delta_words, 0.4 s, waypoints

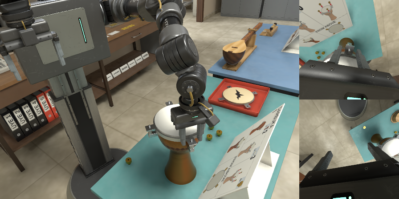R -330 235 539, 0 100 0, 80 0 60, 110. L 82 486 471, 0 100 0, -97 0 -25, 44. Base. Camera 780, -6 57 82, 100 10 0

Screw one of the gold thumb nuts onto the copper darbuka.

R right 0 L left 19 up 62 away 12 ccw 3 B500500500
